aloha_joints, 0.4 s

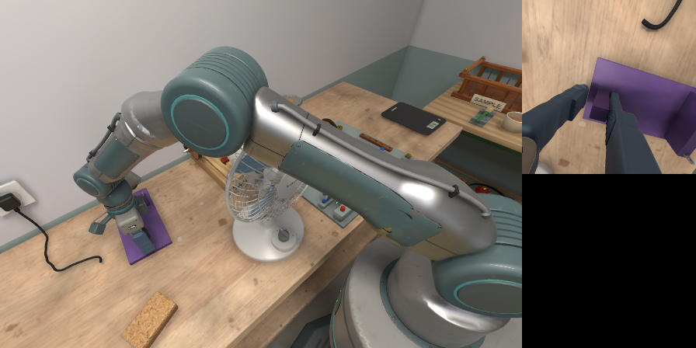R joints -23 59 72 0 50 128, 657 262 38, 0 0 -100, 97 -26 0, 34. Torso joints 273. Base. Camera 135 322 658, 49 -52 -70, -75 -66 -4
[-0.397, 1.022, 1.250, -0.004, 0.869, 2.228, 0.38, 0.273, 0.000, 0.000, 0.000]

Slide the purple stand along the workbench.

[-0.397, 1.022, 1.253, -0.004, 0.867, 2.229, 0.00, 0.273, 0.000, 0.000, 0.000]
